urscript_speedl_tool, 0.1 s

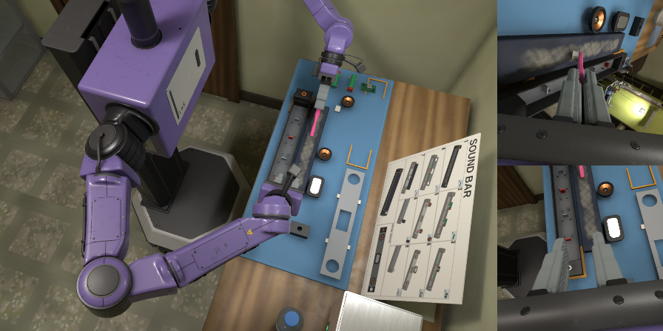R 74 965 412, 23 69 69, 95 0 -32, 30. L 188 1060 706, -23 64 -73, -20 -77 -61, 7. Base. Camera 1160, -2 90 43, 100 2 0

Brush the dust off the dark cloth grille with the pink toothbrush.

speedl(in_tool([0.000, 0.000, 0.000, 0.00, 0.00, 0.00]), a=5) # right
rq_move(173) # right
speedl(in_tool([-0.001, -0.158, -0.171, 0.00, 0.00, 0.00]), a=5) # left
rq_move(255) # left
set_base([0.000, 0.000, 0.00])
